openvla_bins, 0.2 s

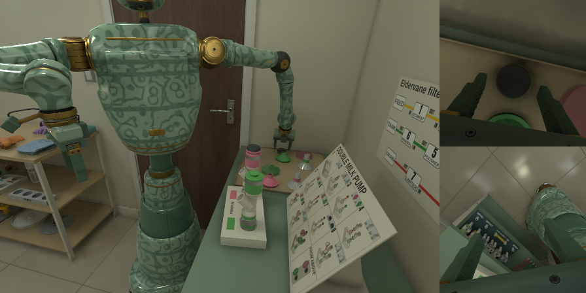R -353 58 548, 1 92 40, -72 -27 64, 80. L 360 5 1291, 7 72 69, 97 10 -21, 68. Base. Camera 1366, 0 -91 -40

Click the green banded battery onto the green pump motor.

128 128 128 128 128 128 186 129 138 137 128 128 128 157 128 128 128
